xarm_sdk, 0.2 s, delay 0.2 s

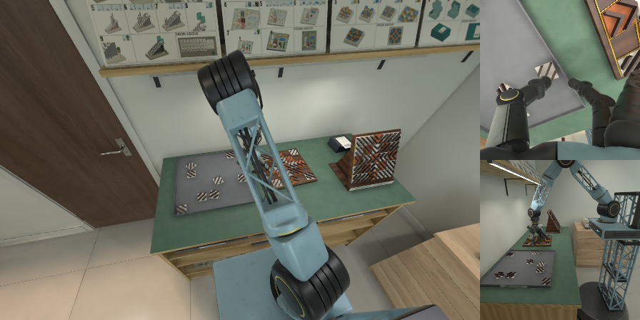R 669 -35 96, -1 1 -100, -60 -80 0, 31, tips 0 -29 175, 30 124 158, 0 26 178, -30 125 157. Base. Head -14 47. Camera 18 185 920, 66 -17 -73, -24 -97 0
arm.set_servo_cartesian([669.4, -35.1, 96.3, -179.8, 0.5, -37.0])
arm.set_gripper_position(174)
arm.move_thumb(0.0, -28.5, 175.4)
arm.move_index(30.3, 123.6, 158.0)
arm.move_middle(0.0, 25.9, 178.0)
arm.move_ring(-30.3, 124.7, 157.0)
base.move(0.0, 0.0, 0.0)
head.move(-14.1, 47.0)

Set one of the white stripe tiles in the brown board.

arm.set_servo_cartesian([683.4, 63.4, 93.6, -179.8, 0.5, -33.8])
arm.move_thumb(0.0, -28.9, 175.4)
arm.move_index(30.3, 124.4, 157.4)
arm.move_middle(0.0, 26.0, 177.9)
arm.move_ring(-30.3, 124.2, 156.8)
